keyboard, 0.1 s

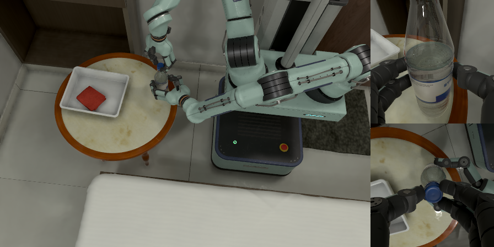R -62 1151 827, 0 100 0, 85 0 -52, 20, tips 0 -22 176, 15 20 177, -15 20 178. L -57 1283 823, -57 35 75, 80 0 60, 55, tips 0 37 176, 15 -40 178, -15 -41 178. Camera 1892, 4 90 43, 100 -4 0

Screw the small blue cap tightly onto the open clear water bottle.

R> f1 e9 x15 L> x15
